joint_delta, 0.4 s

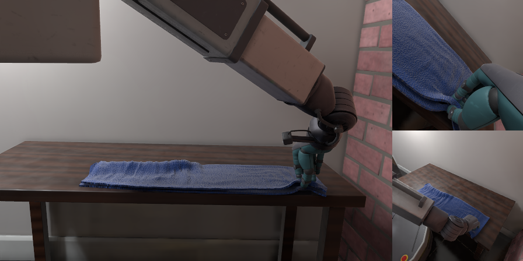R joints 18 60 130 49 -50 -101, 635 -73 24, 12 -2 -99, 62 78 6, 0, tips 18 41 121, 21 58 122, 4 55 122, -13 60 120, -27 75 108. Torso joints 499. Camera -34 -447 310, 64 74 -23, 76 -65 3

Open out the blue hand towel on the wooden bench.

R501496502502502496499t499500499i500497499m500501500r500500500l500495501
